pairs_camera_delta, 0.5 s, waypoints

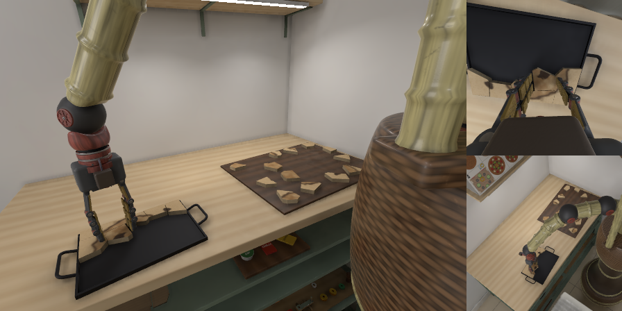R -290 174 545, 4 93 36, -74 27 -61, 56. Base. Camera 385, -5 -93 -36

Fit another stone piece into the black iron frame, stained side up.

position x=+21 y=-24 z=-2 rotation rx=+0.1 ry=+2.4 rz=+0.8 | base forward=+0 left=+0 turn_left=+0.0
